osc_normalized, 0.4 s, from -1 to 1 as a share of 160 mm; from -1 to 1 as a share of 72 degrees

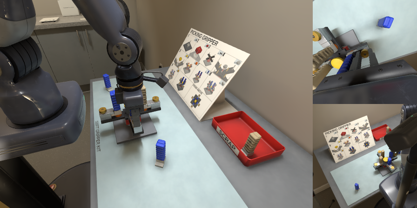R 338 -106 127, 0 0 -100, -10 -99 0, 24. Base. Camera 293 -478 466, 23 76 -61, 95 -31 -3

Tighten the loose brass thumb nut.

[0.000, -0.002, 0.000, 0.000, 0.000, -0.002, 0.39, 0.000, 0.000, 0.000]
